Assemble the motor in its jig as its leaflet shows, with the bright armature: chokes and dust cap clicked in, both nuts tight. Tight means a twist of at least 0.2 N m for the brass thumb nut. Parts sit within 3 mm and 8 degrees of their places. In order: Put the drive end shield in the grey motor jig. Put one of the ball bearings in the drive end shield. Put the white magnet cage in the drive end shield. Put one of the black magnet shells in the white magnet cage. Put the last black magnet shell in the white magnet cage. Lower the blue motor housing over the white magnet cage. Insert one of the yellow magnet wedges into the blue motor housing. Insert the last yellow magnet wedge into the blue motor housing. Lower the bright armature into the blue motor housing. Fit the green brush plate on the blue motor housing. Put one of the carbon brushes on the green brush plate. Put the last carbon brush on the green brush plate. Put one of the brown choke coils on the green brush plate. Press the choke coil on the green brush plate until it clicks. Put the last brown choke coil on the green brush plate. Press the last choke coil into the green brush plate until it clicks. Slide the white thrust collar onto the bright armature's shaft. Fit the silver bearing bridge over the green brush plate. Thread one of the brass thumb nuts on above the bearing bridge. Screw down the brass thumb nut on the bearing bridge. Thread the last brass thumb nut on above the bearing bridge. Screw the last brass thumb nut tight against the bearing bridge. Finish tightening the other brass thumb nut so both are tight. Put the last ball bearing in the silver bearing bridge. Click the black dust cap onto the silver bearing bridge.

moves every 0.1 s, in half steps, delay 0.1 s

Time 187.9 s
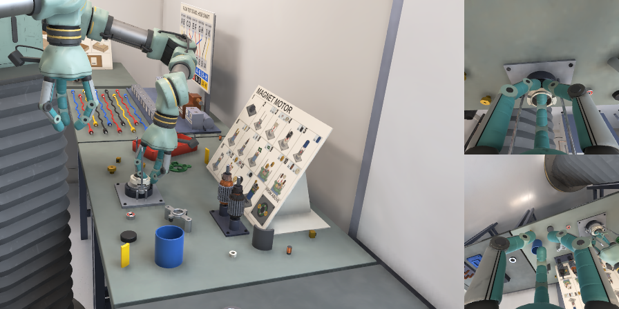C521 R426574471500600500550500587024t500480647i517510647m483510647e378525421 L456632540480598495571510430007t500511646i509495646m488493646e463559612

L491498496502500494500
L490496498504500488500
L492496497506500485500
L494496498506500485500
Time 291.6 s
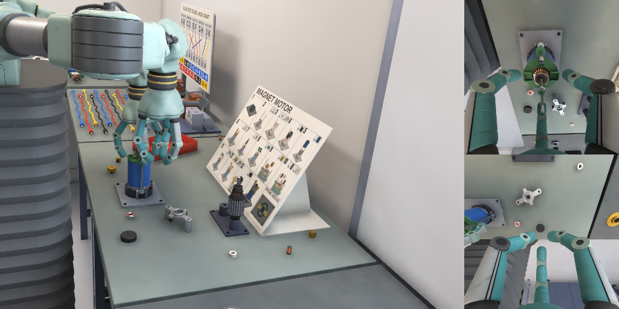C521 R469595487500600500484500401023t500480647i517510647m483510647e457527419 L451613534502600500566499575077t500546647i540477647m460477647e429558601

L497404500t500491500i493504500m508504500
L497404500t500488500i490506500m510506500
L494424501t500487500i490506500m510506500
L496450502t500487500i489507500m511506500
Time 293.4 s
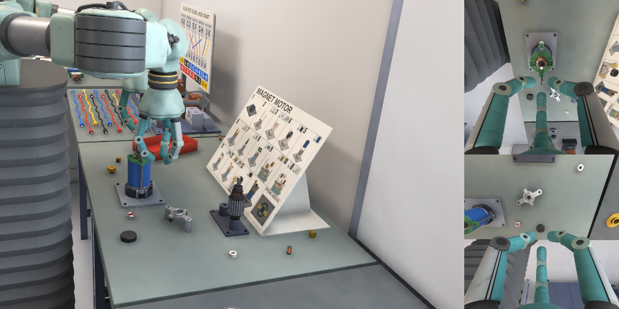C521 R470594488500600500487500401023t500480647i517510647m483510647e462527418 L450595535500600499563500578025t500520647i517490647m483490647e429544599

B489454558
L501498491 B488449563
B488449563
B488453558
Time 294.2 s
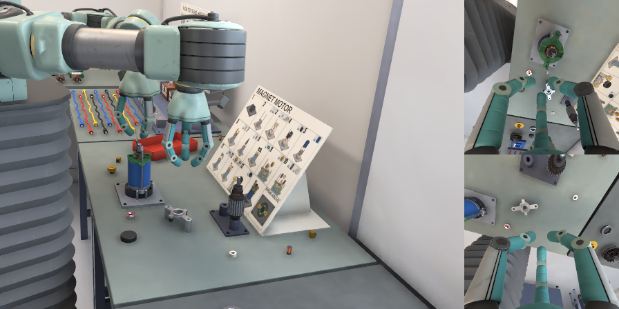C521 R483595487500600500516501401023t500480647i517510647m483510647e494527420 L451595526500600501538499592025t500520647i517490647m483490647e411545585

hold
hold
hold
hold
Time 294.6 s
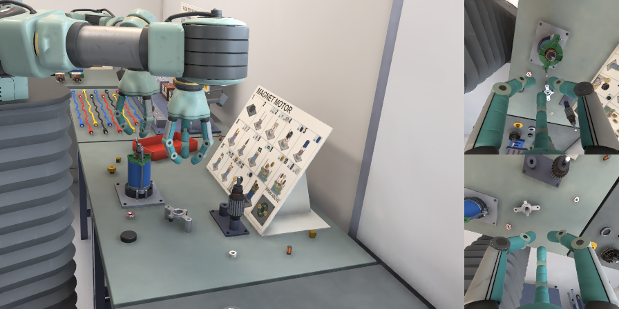C521 R483594489500600500517500401023t500480647i517510647m483510647e494527419 L450595528500600500538500593025t500520647i517490647m483490647e411545584

hold
hold
hold
hold
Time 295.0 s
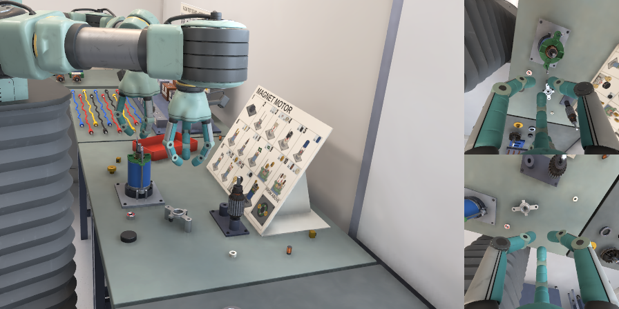C521 R483595488500600500516500401023t500480647i517510647m483510647e494527419 L451595526500600500538500593025t500520647i517490647m483490647e411544584

hold
hold
hold
R511498495503510500500t500498500i502501500m498501500 L492498514500498500500
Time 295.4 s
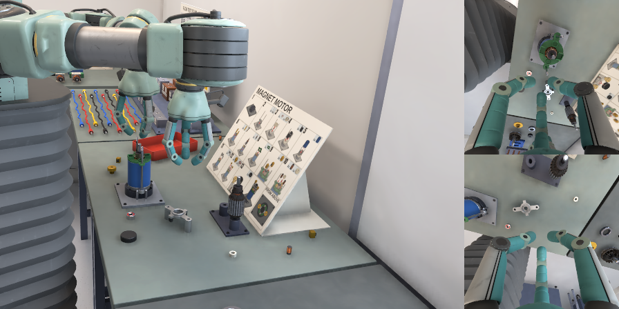C521 R483595488500600500516500401023t500480647i517510647m483510647e494527419 L451595527500600500538500593025t500520647i517490647m483490647e411544584

R527498492504524501500 L483498535497496500500
R558502487507548500500 L469498569496492499500
R587504480512570501500 L458498598493488500500
R610508475516588502500 L450496619492486501500
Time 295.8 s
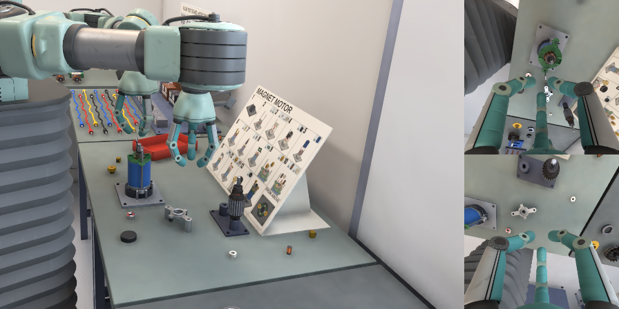C521 R487595487500600502505502400027t500479647i519510647m482511647e493528416 L449595531500600499536501593025t500520647i517490647m483490647e408545588

R624512473518600503500 L445496630492484501500
R632516473520604507500 L442498635492484501500
R632522475520606509500 L441504637492484501500
R633526481521606512500 L443522633490484503500
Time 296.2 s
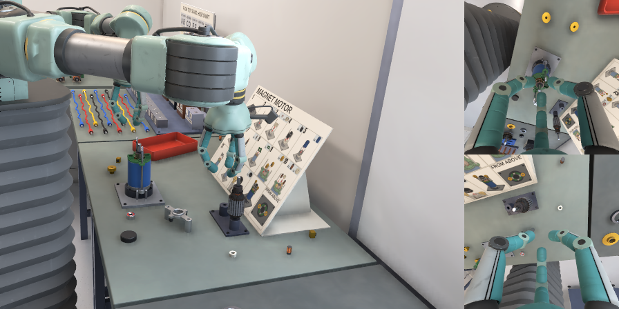C521 R506597483501599511454510412027t500479647i519511647m481511647e490532408 L441594551500600494528505596025t500520647i517490647m483490647e392546603

R632532485518606515500 L446542629492486504500
R629538493519604518500 L450566619493486503500
R628544499521604519500e521524547 L453584609493488503500
R622554507521604522500e521532557 L456596601493488503500
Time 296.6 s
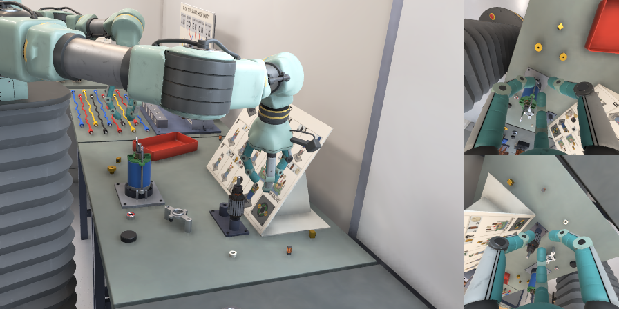C521 R531603481502597522409511461027t500479647i519511647m481511647e491537410 L432602574499599489519511598025t500520647i517490647m483490647e369551615

R618562517523600523500 L458602595494488501500
R606572530520590524500 L462608586496490502500
R594580544517574521500 L468610573497492500500
R571584559512550514500 L477594550497494500500
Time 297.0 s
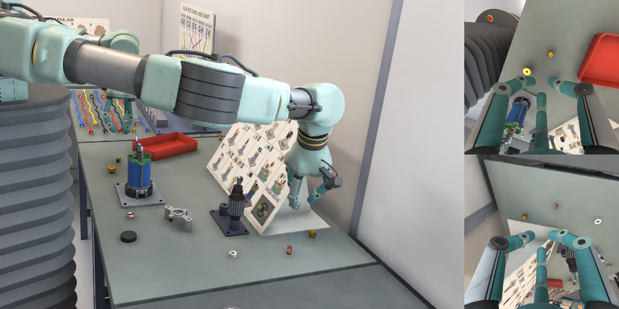C521 R548612483503595531400500510027t500478647i519511647m481511647e494542419 L427617588498599485513515598025t500520647i517490647m483490647e360558617

R549584566507530507500 L485572528
R523568561 L492542511
R507548546
R498524528
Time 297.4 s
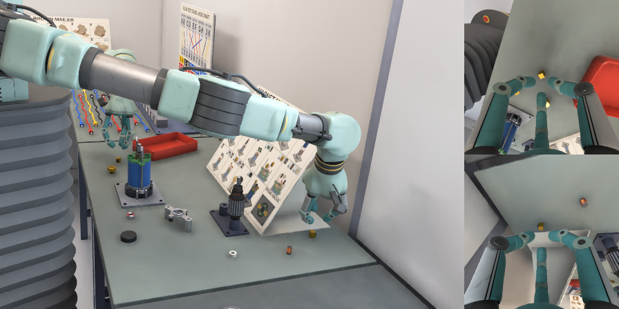C521 R559626493504593535406492532027t500478647i519511647m481511647e497552437 L424630594498599484510516598025t500520647i517490647m483490647e356564615

R495510514
hold
hold
hold
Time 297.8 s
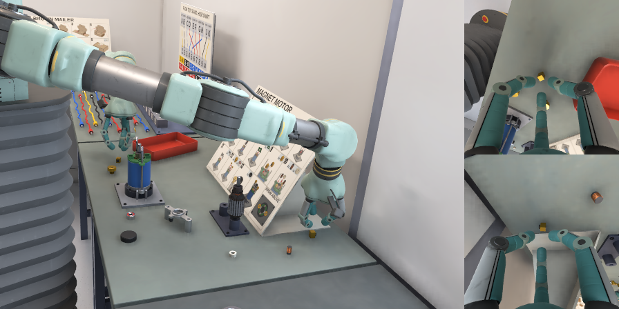C521 R559630496505593536406492532027t500478647i519511647m481511647e497554442 L424631594499599484510516598025t500520647i517490647m483490647e355565615

hold
hold
R496494499
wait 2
R494502505
R492512511
R493526517
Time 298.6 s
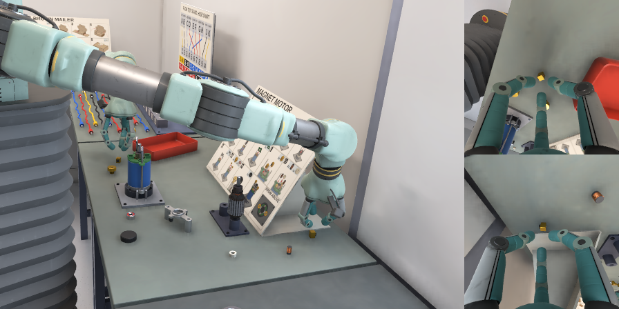C521 R559630496505593535406493532027t500478647i519511647m481511647e497554442 L424631594499599484510516598025t500520647i517490647m483490647e355565615

R495536521
R496536519
R497532515
R496522509
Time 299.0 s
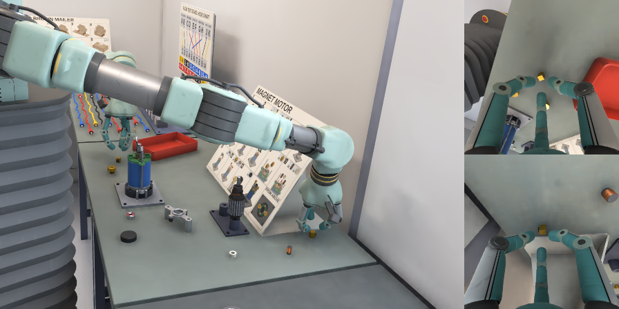C521 R559635500505593535406492532027t500478647i519511647m481511647e496558448 L424631594499599484510516598025t500520647i517490647m483490647e355565615

R494514505
R494506501
hold
hold
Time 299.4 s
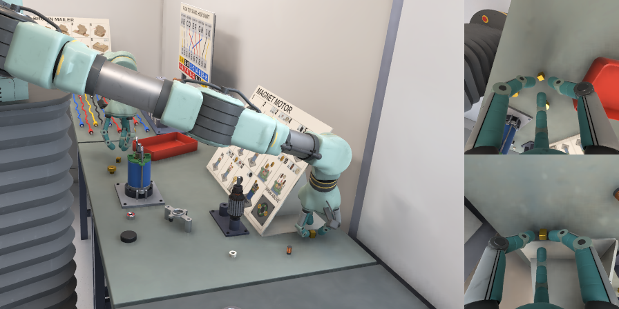C521 R559639501505593536406492532027t500478647i519511647m481511647e495560452 L424631594499599484510516598025t500520647i517490647m483490647e355565615

Rt500505500i495498500m504498500
Rt500506500i495497500m505497500
Rt500506500i495497500m505497500
Rt500506500i494497500m505497500
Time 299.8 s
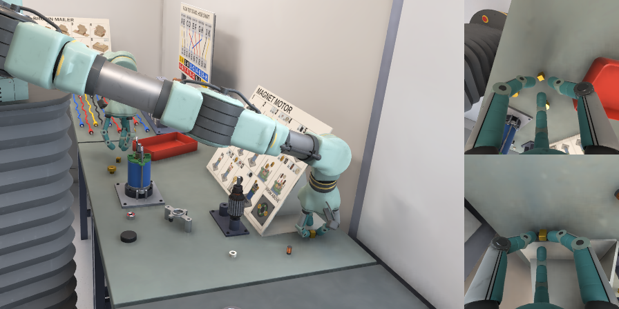C521 R559639501505593536406493532021t500482647i516509647m484509647e495561452 L424631595499599484510516598025t500520647i517490647m483490647e355565615

Rt500501499i499499499m505497499
Rt500500499m505497500
Rm505497500
Rm504497500
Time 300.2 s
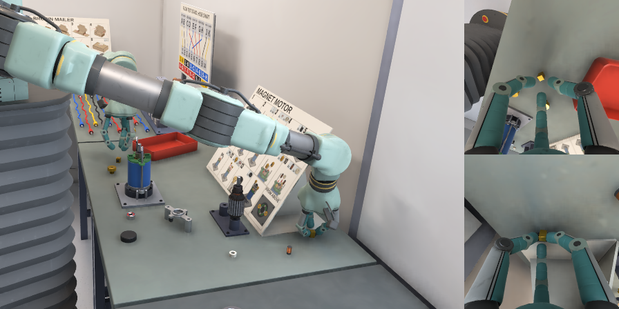C521 R559639501505593535406493532014t500484647i514509647m490506647e495560452 L424631594499599484510516598025t500520647i517490647m483490647e355565615

Rm505497500
Rt500502499i497498499m503499498
Rt500504498i496497498m503498497
R494492498i495497498m503499498
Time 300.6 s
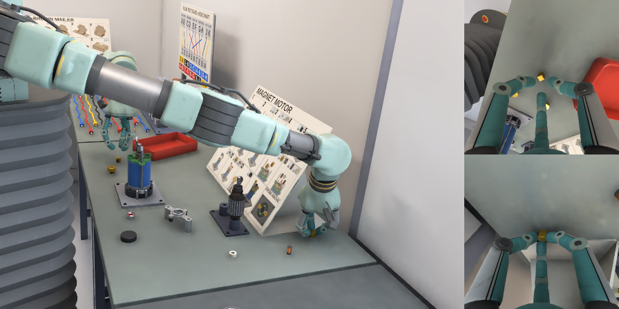C521 R559639501505593535406493532010t500484647i514508647m495503647e495560452 L424631595499599484510516598025t500520647i517490647m483490647e355565615

R495486497m502499499
R494478491t500503499
R492474487
R492472484i498497499
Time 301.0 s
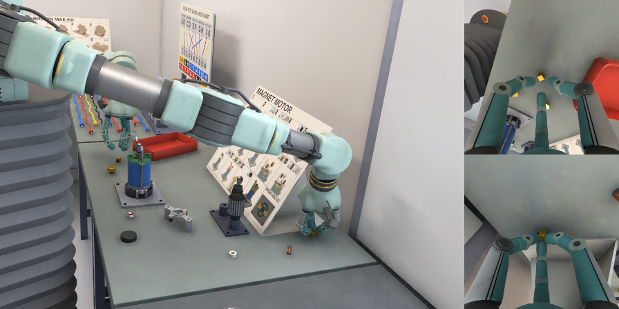C521 R559638500505593535406493532006t500486646i512508646m496502645e496560451 L424631595499599484510516598025t500520647i517490647m483490647e355565615

R492474484
hold
R492488494
L497498500
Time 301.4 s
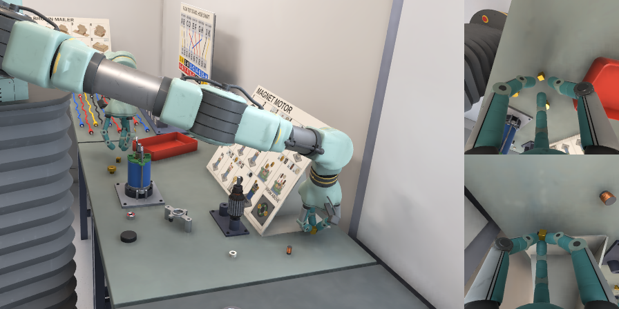C521 R559634498505593535406493532006t500486646i512508646m496502645e496557445 L424631594499599484510516598025t500520647i517490647m483490647e355565615

hold
hold
hold
R496492488498500499500
R497488473498500496500
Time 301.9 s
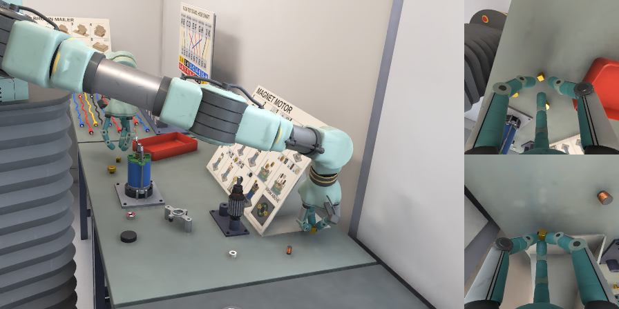C521 R559634498505593535406493532006t500486646i512508646m496502645e496557444 L424631595499599484510516598025t500520647i517490647m483490647e355565615

R484480450495500494500
R465474431493500493500
R438474422491500491500
R412476426491500491500i498496499
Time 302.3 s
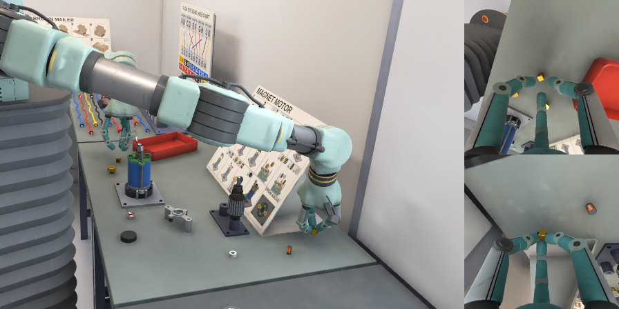C521 R557632492507594533405496532006t500486646i512508646m496502645e496554435 L424631595499599484510516598025t500520647i517490647m483490647e355565615

R392484439491500491500
R380492452490500493500
R378508468492500494500
R383520482
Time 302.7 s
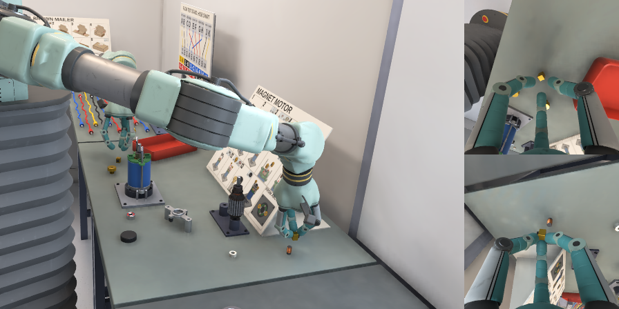C521 R542630480513595528406503533006t500486646i512507647m496502645e491548414 L424631594499599484510516598025t500520647i517490647m483490647e355565615

R410526493
R440526502
R468528504
R485528504
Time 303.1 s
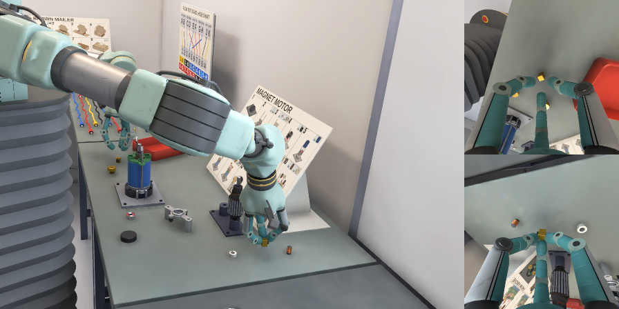C521 R527634478514596526406505533006t500486646i512507647m496502645e488548406 L424631594499599484510516598025t500520647i517490647m483490647e355565615

R492524501
R496516502
R497510500
Ri498497498
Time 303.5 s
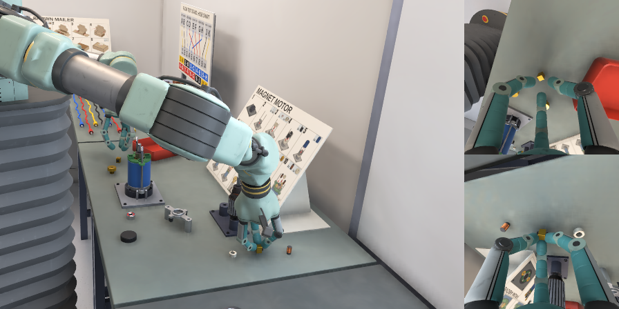C521 R525638479514596526406505533006t500486646i512507647m496502645e488550407 L424631595499599484510516598025t500520647i517490647m483490647e356565615

R497500500498500499500t500501500i499499500
Rt500499500i501500500m499500500
Rt500498500i502501500m498501500
Rt500497500i503502500m497502500
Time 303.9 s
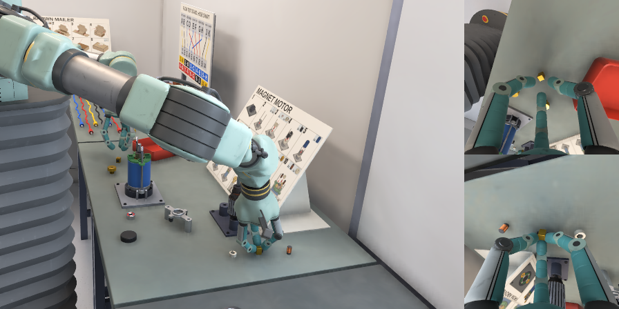C521 R525639479514596525406505533007t500485646i513508647m496502645e488550408 L424631594499599484510516598025t500520647i517490647m483490647e355565615

Rt500496500i504502500m496503500
Rt500494500i504502500m489506501
Rt500497500m489506501
Rm491505501
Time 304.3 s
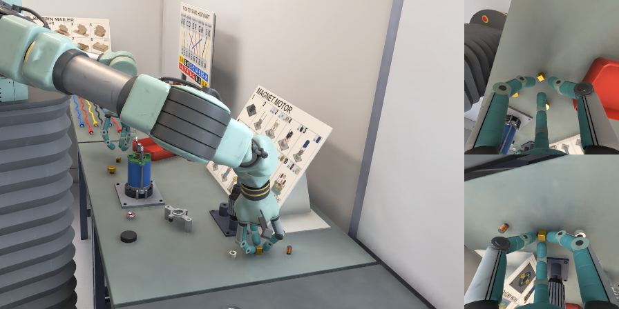C521 R525639479514596525406505533017t500480646i516510646m491505645e488551408 L424631595499599484510516598025t500520647i517490647m483490647e355565615

Rm496503501
Rm498501501
R498492499
R498488496
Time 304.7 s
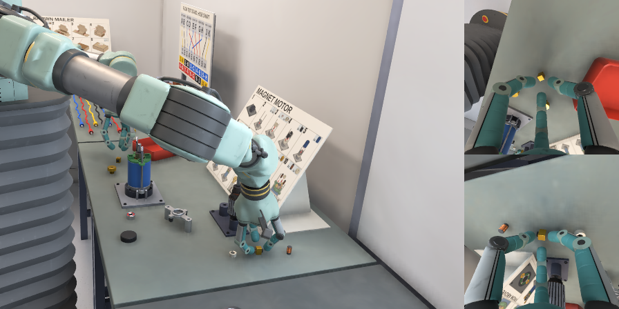C521 R525639479514596525406505533025t500479646i518510646m483510646e488550408 L424631595499599484510516598025t500520647i517490647m483490647e355565615

R497478493
R497470490501498498500
R496472492500492497500t500503499i496497498m504498498
R496480495495480494500t500501500i500499500m501500500
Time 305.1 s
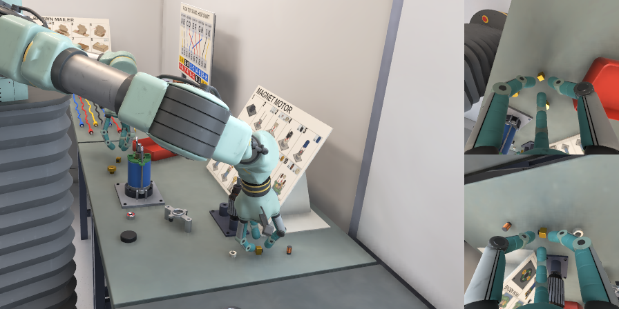C521 R525636478514596525405506531024t500480646i517510646m483510646e487549406 L424631594499599484510516598025t500520647i517490647m483490647e355565615

R497484498488460489500t500502499i497498499m503498499
R497486500482438485500t500499501i501501501m498501501e512486521
R498484503477418481500 Le505506496
R496484502472408480500m498501501
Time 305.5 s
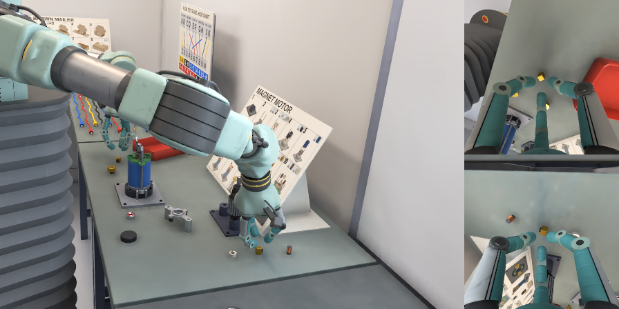C521 R525634477514596522401513508022t500480646i516509646m484509646e488548406 L424631594499599484510516598025t500520647i517490647m483490647e355565615

R497484500471402479500
R496484499469400481500
R496482499470398484500
R493484500470398487500
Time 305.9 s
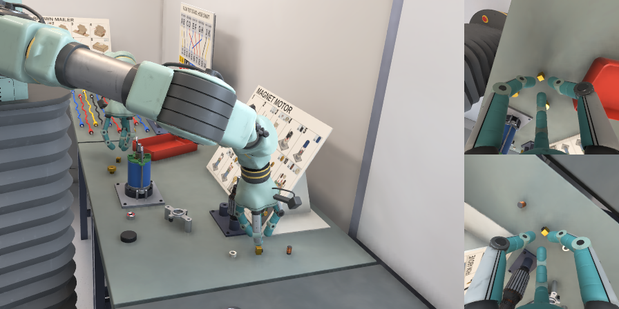C521 R525632477515598514414520454024t500480647i517510646m483510647e490545410 L424631595499599484510516598025t500520647i517490647m483490647e355565615

R491488499471402489500
R490492498472408490500e514482529
R492496497477426494500
R493498495483446496500
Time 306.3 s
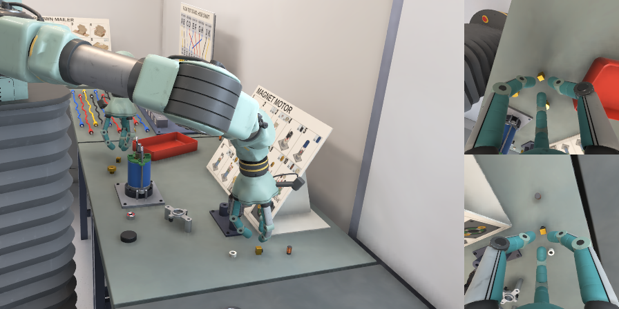C521 R524631477515599507452513413024t500480647i517510646m483510647e492542413 L424631595499599484510516598025t500520647i517490647m483490647e355565615

R495500497490468498500
R496498499
hold
hold
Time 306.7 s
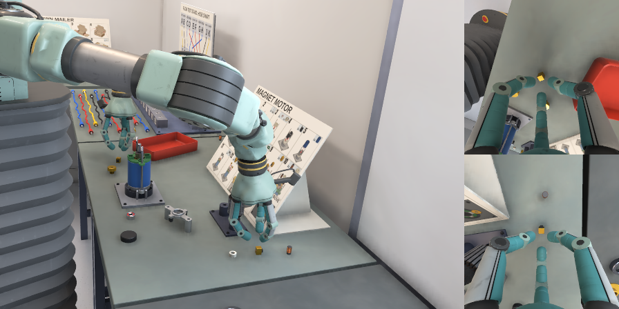C521 R524631476516599504469508405024t500480647i517510646m483510647e493541415 L424631595499599484510516598025t500520647i517490647m483490647e355565615

hold
hold
hold
R500498500
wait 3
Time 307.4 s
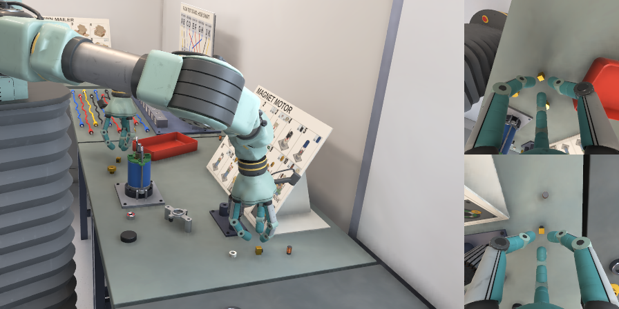C521 R524631477516599504469508405024t500480647i517510646m483510647e493541415 L424631595499599484510516598025t500520647i517490647m483490647e355565615

R497506500500502500500
R497518500500504500500
R497532500
R497538500
R497536500
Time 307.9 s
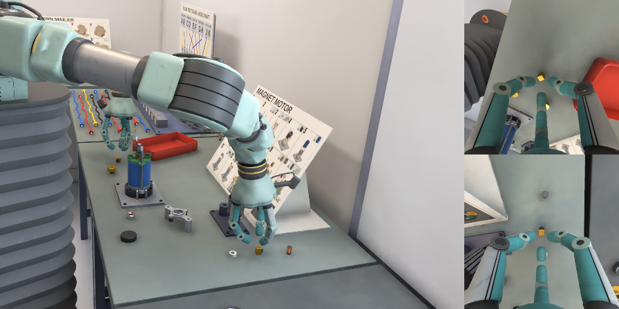C521 R524634477515599503468508406024t500480647i517510646m483510647e493542416 L424631595499599484510516598025t500520647i517490647m483490647e355565615

R497528500
R498516499
hold
hold
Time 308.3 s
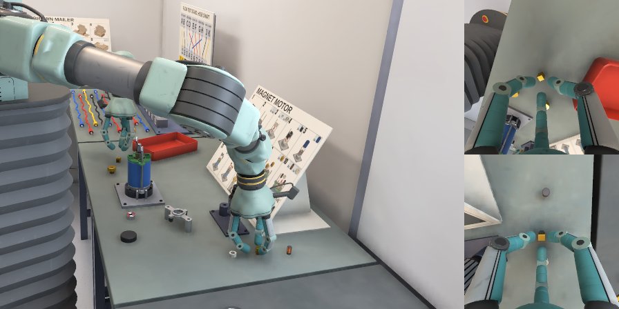C521 R524640477515599503468508406024t500480647i517510646m483510647e493545418 L424631595499599484510516598025t500520647i517490647m483490647e355565615

Rt500505500i497498500m504498500
Rt500506500i496498500
Rt500506500i496498500m505497500
Rt500506500i496497500m505497500
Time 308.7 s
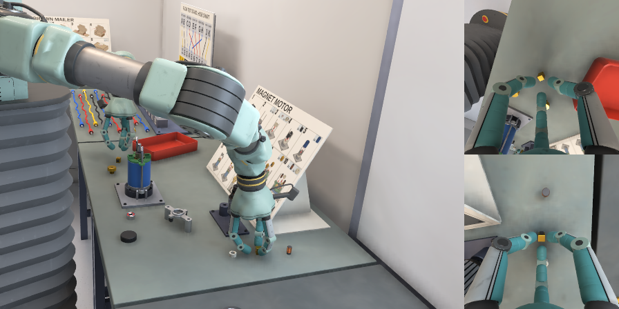C521 R524640477516599503468508406018t500484647i515509647m485509647e493545418 L424631595499599484510516598025t500520647i517490647m483490647e355565615

Rt500504500i496497500m505497500
Rt500500499i500500499m505497500
Ri500500499m505497500
Rm505497499
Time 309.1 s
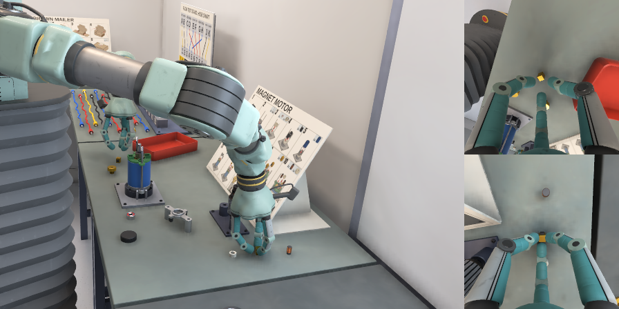C521 R524640477516599503468508406011t500486648i513508647m491505647e493545418 L424631595499599484510516598025t500520647i517490647m483490647e355565615

Rt500502499i498498499m502499498
Rt500505498i495496497m503498497
Ri495496498
R497492500t500504499m502499499
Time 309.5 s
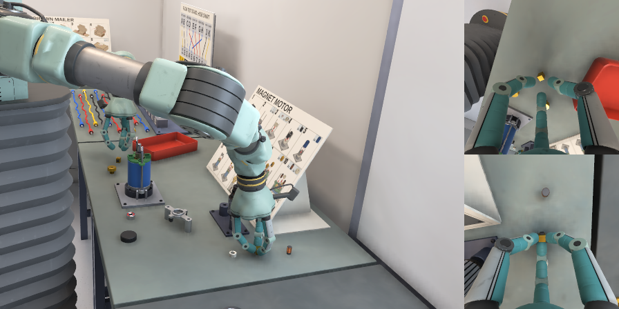C521 R524640477515599503468508406007t500487646i513508646m494503645e493545418 L424631595499599484510516598025t500520647i517490647m483490647e355565615

R497488500i496497498
R497482500
R497478500
R497476500
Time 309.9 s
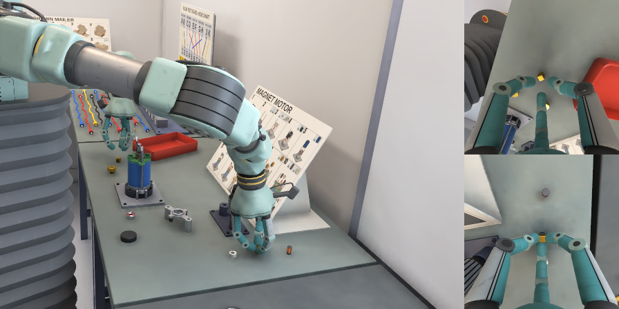C521 R524639477515599503468508406007t500487647i512508647m494503646e493545417 L424631595499599484510516598025t500520647i517490647m483490647e355565615

R497478500
hold
hold
hold
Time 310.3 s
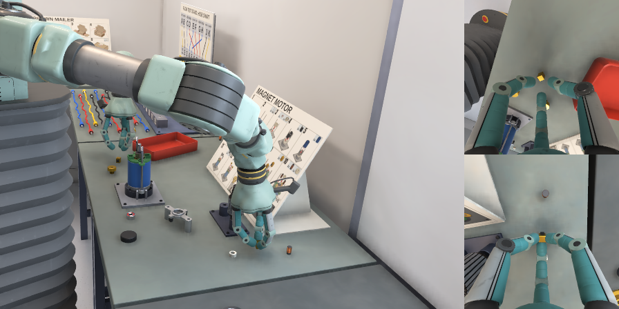C521 R524636477516599503468508406007t500487647i512508646m494503646e493543416 L424631595499599484510516598025t500520647i517490647m483490647e355565615

hold
R481482506
R462466512502498497500
R433444522502496494500
R413426530503496492500
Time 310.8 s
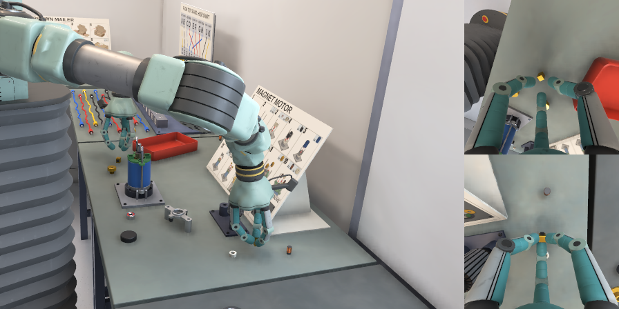C521 R521633478516599504468509406007t500487647i512508646m494503646e493542415 L424631595498599484510516598025t500520647i517490647m483490647e355565615

R401414536503496492500
R398410541503496492500
R401408543504496491500e511462522
R408406548502496490500e516460540
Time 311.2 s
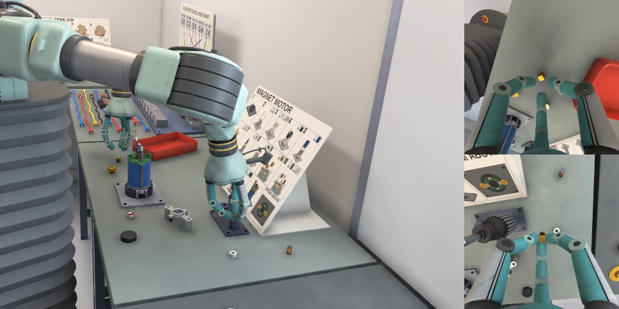C521 R506620484521598506471512405007t500487647i512508646m494503646e493537415 L424631594499599484510516598025t500520647i517490647m483490647e355565615

R425404562502496490500
R442406579502496490500
R449416596502494490500
R447430607502494490500
